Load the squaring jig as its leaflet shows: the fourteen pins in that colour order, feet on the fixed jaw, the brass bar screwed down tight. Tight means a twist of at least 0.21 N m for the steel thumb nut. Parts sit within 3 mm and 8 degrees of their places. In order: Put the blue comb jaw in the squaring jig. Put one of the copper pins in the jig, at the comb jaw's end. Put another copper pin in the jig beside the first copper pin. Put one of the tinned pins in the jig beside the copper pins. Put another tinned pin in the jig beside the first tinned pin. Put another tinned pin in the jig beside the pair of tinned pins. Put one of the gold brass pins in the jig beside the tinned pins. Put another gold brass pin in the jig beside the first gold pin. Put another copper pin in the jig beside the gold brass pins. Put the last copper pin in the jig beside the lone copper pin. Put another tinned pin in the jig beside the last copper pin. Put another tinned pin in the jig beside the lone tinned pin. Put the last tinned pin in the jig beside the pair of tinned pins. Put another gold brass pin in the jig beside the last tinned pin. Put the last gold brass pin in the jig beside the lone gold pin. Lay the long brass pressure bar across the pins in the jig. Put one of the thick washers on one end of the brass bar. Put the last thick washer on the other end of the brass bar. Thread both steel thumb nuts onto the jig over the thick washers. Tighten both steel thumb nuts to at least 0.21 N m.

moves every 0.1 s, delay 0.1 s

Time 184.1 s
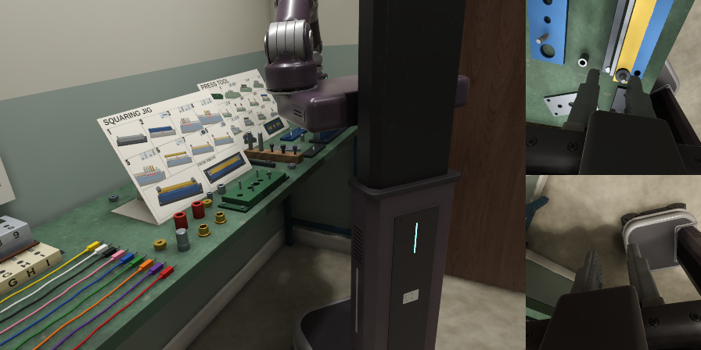C522 R649584575500600500530500405031e634463556 L542584608502600502590499456031e531483557

B460545507
B464541506
B468536506
B473529505
B479523504
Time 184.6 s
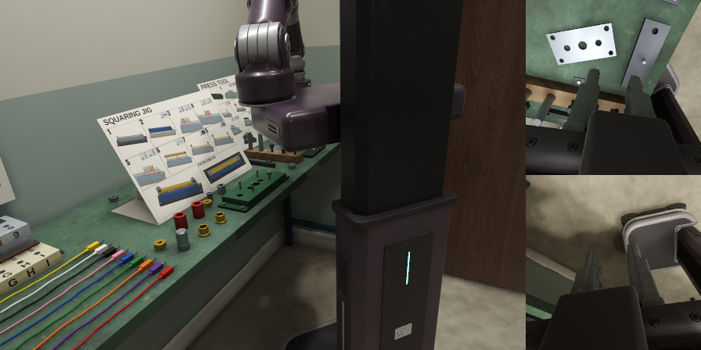C522 R632583550500600500533500405031e617463530 L524583581502600502591499458031e514483528

B485517503
B492509502
hold
hold
hold
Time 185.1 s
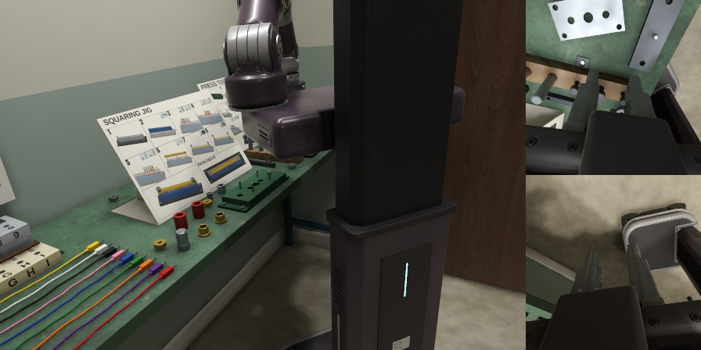C522 R628583544500600500533501406031e612463521 L519583573502600502591499459031e509483518

hold
hold
R482498496500484500511 L481490484500487500500
R466499497500467500500 L465482472500474500500
R460499497501462500500 L458479467500469500500
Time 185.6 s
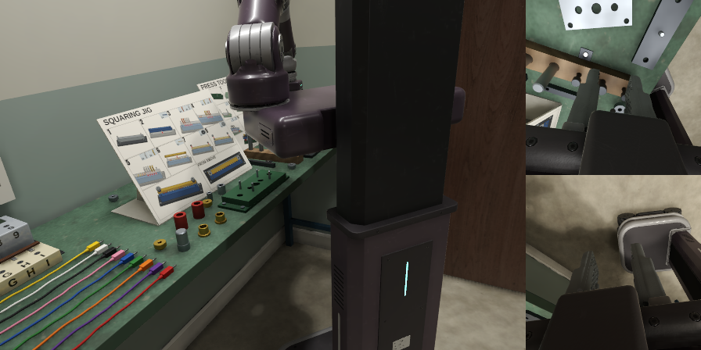C522 R623584544500600500549500413042e610462522 L515581569501600502596499472031e507480517

R460499496500462500500 L458479466499469500500
R461499496500462500500 L459479466498469500500
R462499497500462500500 L460480467499469500500
R462500497500462501500 L460480467499469500500
R461500497500461501500 L459479467498469500500
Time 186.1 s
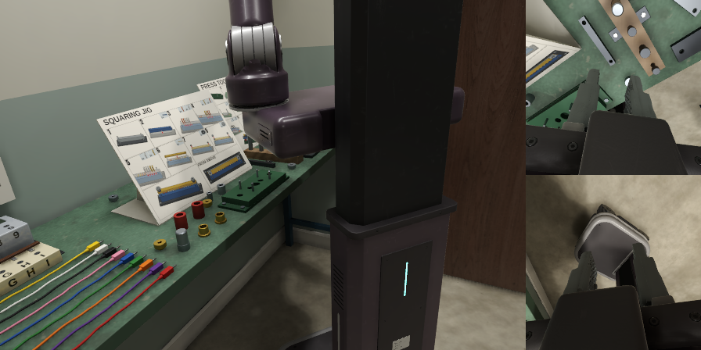C522 R602584542501600500595499468042e597460523 L493570551501600503595498530031e495463504

R462499496500461501500 L458480466498469500500
R463499497500462501500 L459480466499469500500
R463499497500462501500 L460480467499469500500
R463500497500462501500 L460481467498469501500
R462500497500462501500 L459482467498469501500
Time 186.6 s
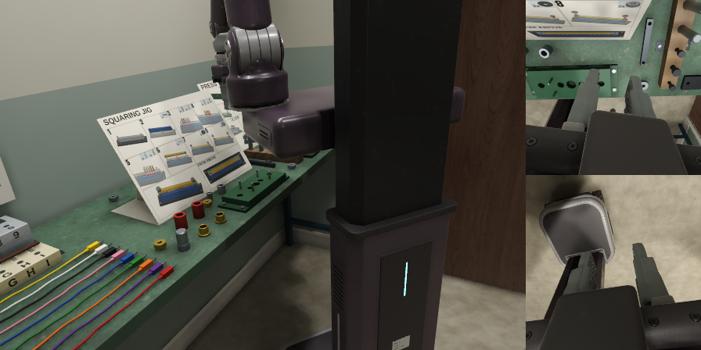C522 R581584540501600500592499540042e583459524 L470559533502600502562497578031e485452488

R461500497500462501500 L459483467498469500500
R459499497500461501500 L459483466498469500500
R457499497500461501500 L459484467499469501500
R457500496500462501500 L459484466499468501500
R458500497500462502500 L459485466499469500500
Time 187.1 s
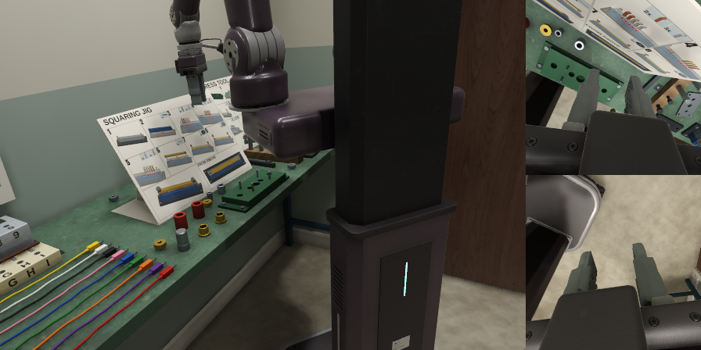C522 R559584539502600500541499591042e567460522 L448551515501600501507498600031e478446474

R459500497500462502500 L459485467499469501500
R459500497500462501500 L459486468498469501500
R460500497499462501500 L459487469498469500500
R460500497499461501500 L457489473499469500500
R460500497500461501500 L452491480499471501500
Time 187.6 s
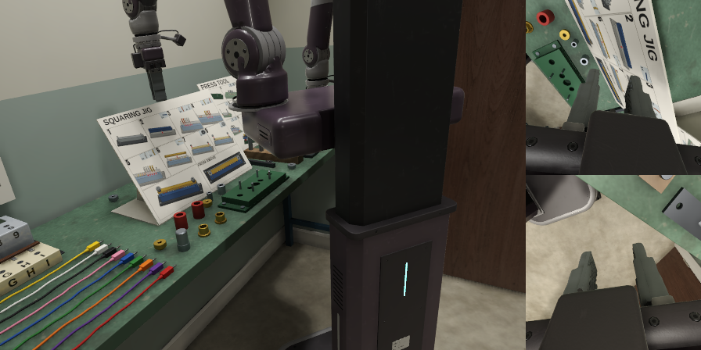C522 R536585537502600500470500595042e553462519 L425543497502600501450500587031e472444466

R463500497500464501500 L449494486499474501500
R475501498499475502500 L462497492499483501500
R488501499499486502500 L479499498499491501500
R495501500500491501500 L488499500499494501500
R496501500500493501500 L490499500500496501500
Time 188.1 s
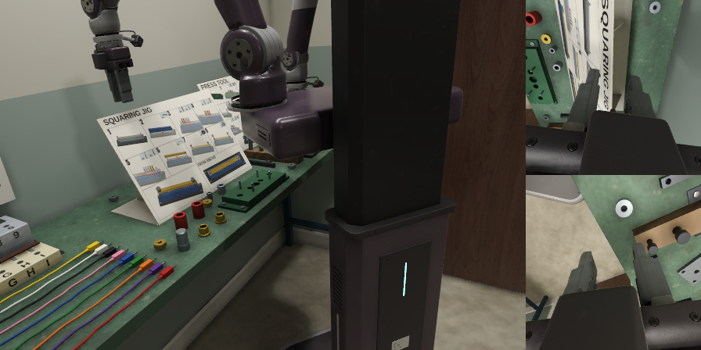C522 R522585535501600500428501570042e544465517 L405542492502600501424501565031e460449466

R495501499500493501500 L488500501500496501500
R494501499500492500500 L487500501500495501500
R494502499500492500500 L487500500500495501500
R495502499500493501500 L488499500500496501500
R496501499500493501500 L489499501500496501500
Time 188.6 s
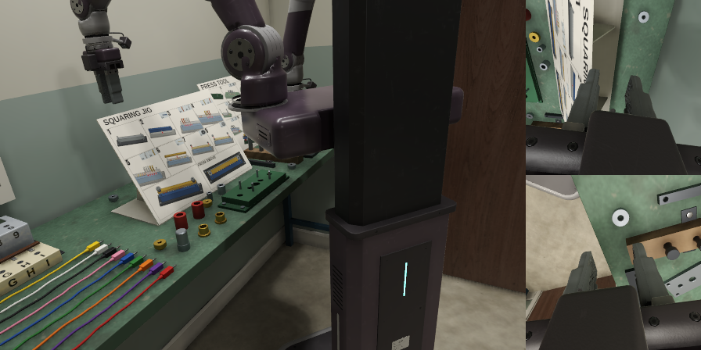C522 R519586535501600500419501559042e542467516 L398542492501600500418501558031e454452467

R496503499500493500500 L490503501501495501500
R496509499500495500500 L489509501501494501500
R496515499 L487512501500494501500
R497517499501499500500 L486512502499494500500
R497517499 L487512502500494500500
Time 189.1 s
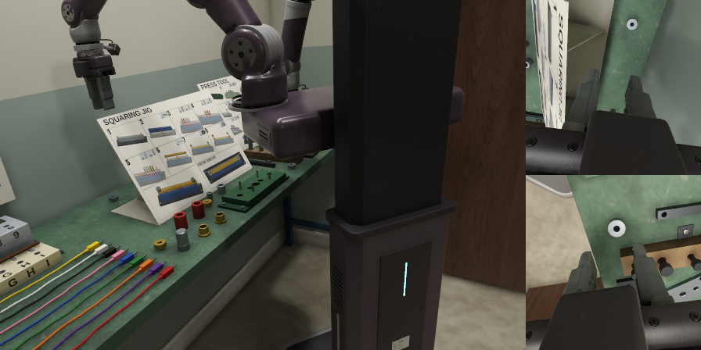C522 R516592535501600500414501551042e539471517 L391547493500600501413500549031e448456469

R497516499500499501500 L487514502500494500511
R498510499 L486526503500493500500
L485541503500492500500
L489550502500495501500
L495553502
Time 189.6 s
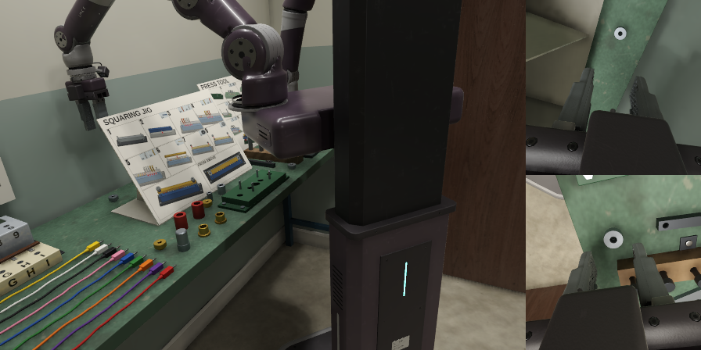C522 R514598535500600500413500550042e535476519 L382563494502600500407502537042e438467472

L500553501
L500553501
L500553501
L500551500
L501532500
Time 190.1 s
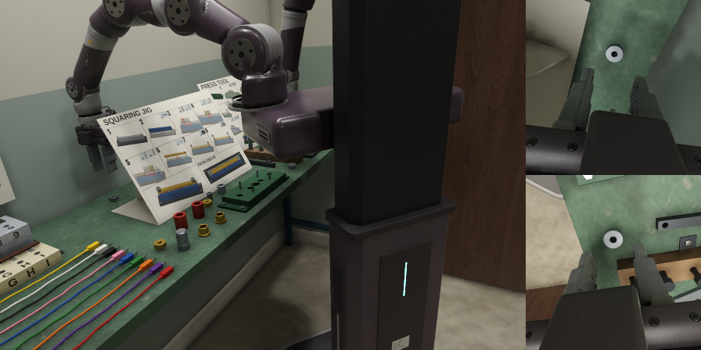C522 R514598535500600500413500550042e535476519 L381593495502600500407502537042e428486476

L502510500
hold
hold
L501499499500499500500
hold
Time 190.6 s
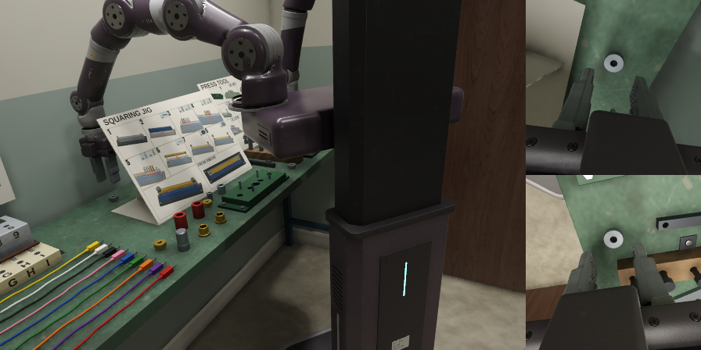C522 R514598535500600500413500550042e535476519 L381599495501600500407501537042e427492477

R501500500
L501498500
R502499500
hold
hold
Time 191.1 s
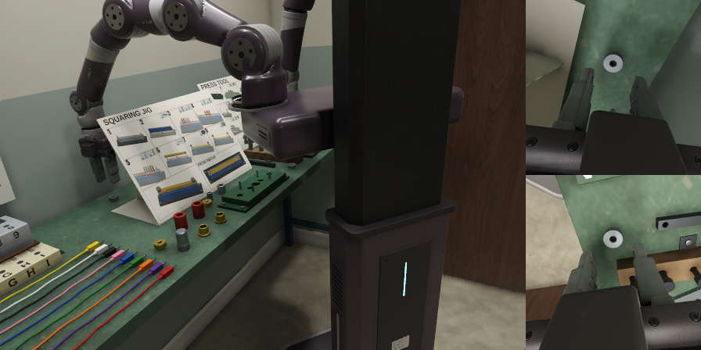C522 R515598535500600500413500550042e535476519 L381599495501600500407501536042e426492477

L501514499
L501528499
L501527499
L501519499
L501514499
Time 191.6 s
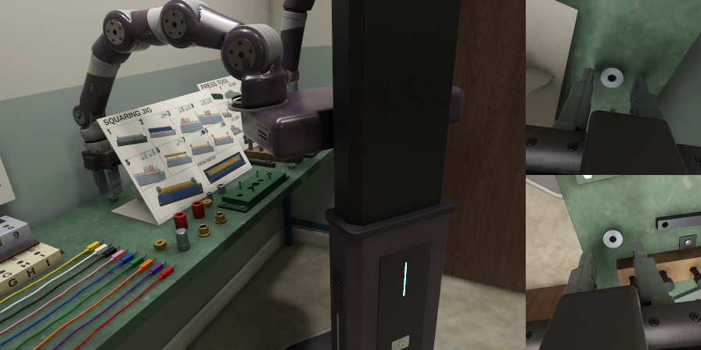C522 R514598535500600500413500550042e535476519 L380609495501600500407501536042e425500477

L502511499
hold
L501501500
hold
hold
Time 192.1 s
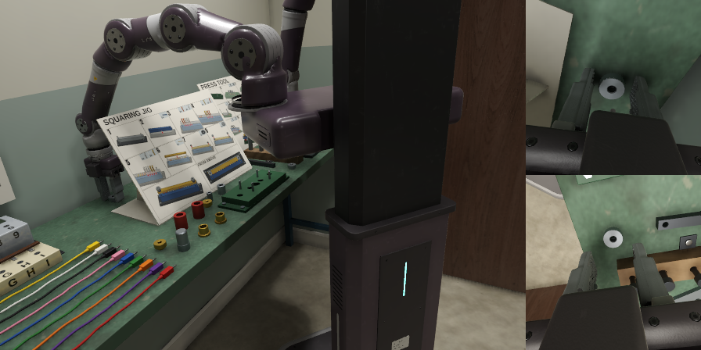C522 R515598535500600500413500550042e535476519 L381613495501600500407501536042e424504477

hold
hold
L502498500
L503498500
L502498500
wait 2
R501514500
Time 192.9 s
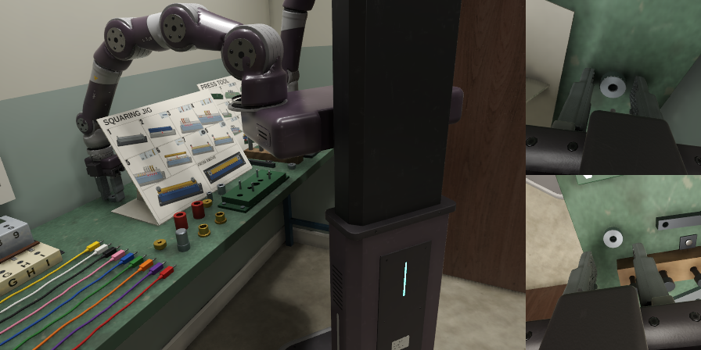C522 R515598535500600500413500550042e535476519 L381613495501600500407501536042e424504478

R502528500
R502528500500499500500
R502520500
R502515499
R502511499
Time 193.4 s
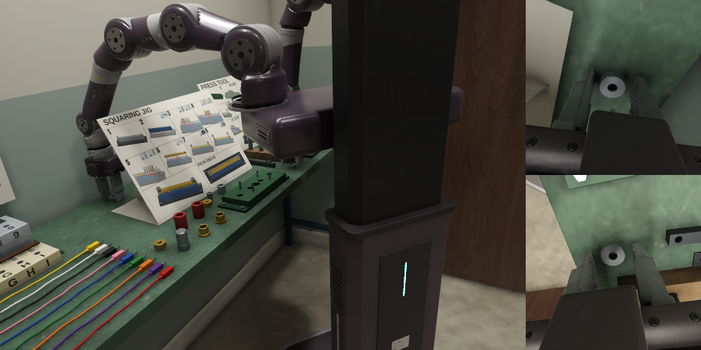C522 R515610535501600500413501549042e532486522 L381613495501600500407501536042e424504478

R501506499
hold
hold
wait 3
R502499500
hold
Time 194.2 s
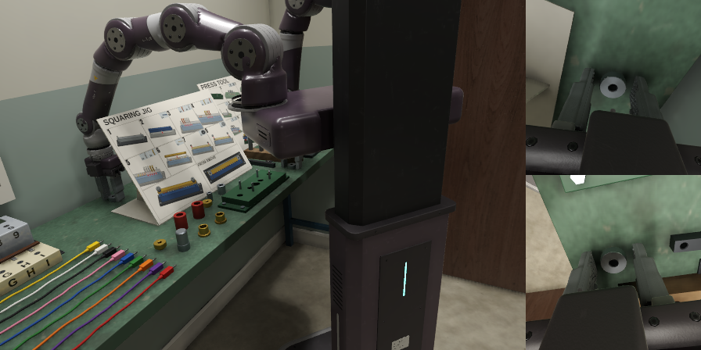C522 R515612535500600500413500549042e531489523 L381613495501600500407501536042e424504478

hold
hold
R501499499500500500468 L501498500500501501468
hold
L502499499500500500500
hold
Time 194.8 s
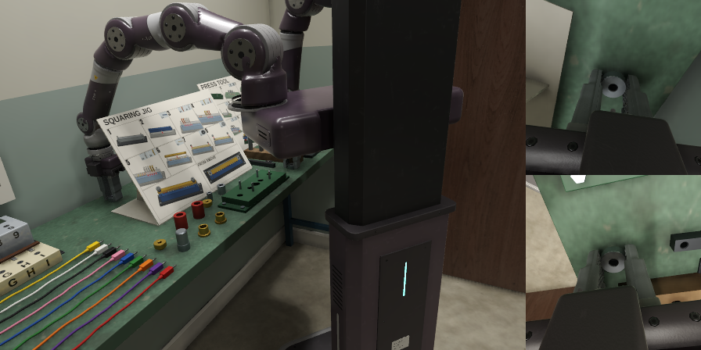C522 R515612535500600500413500549026e531488523 L381613495500600500407500537026e424503478

R501491499 L501490499
R501475499 L501474499
R501458500 L502457499501500501500
R501444500 L503443499
R504445509500498500500 L502435499
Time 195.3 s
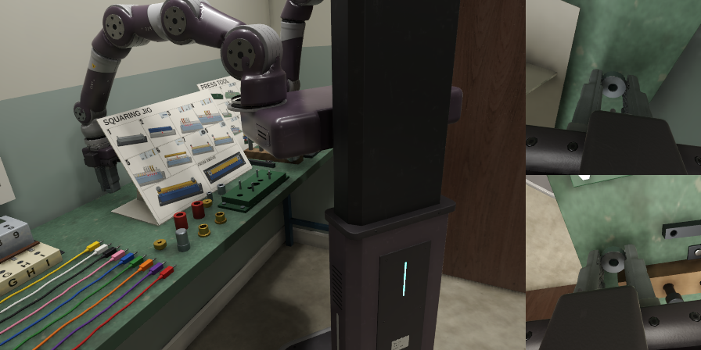C522 R515602535500600501413500549026e534479520 L381603495499600501407499537026e426494477

R511457525499493499500 L502434499500500500500
R516473542499489499500 L502435499500500500500
R520489554500487500500 L503435500500500500500
R523498560500485500500 L508438499501500502500
R524499560501484500500 L516443497503500505500
